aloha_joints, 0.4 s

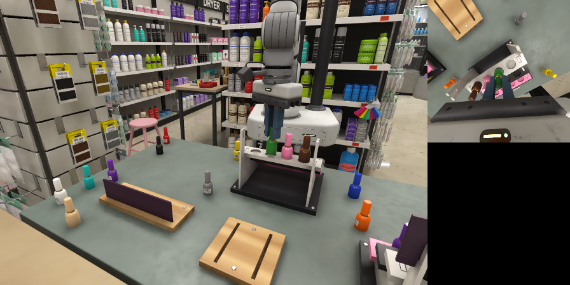R joints 1 18 116 1 46 39, 512 -9 170, -1 1 -100, -65 -76 0, 14. Torso joints 487. Base. Camera 1072 13 366, -88 -27 -38, -29 96 -1
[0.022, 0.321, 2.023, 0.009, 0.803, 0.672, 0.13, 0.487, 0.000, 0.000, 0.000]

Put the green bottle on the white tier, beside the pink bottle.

[0.023, 0.324, 2.028, 0.009, 0.795, 0.668, 0.00, 0.487, 0.000, 0.000, 0.000]
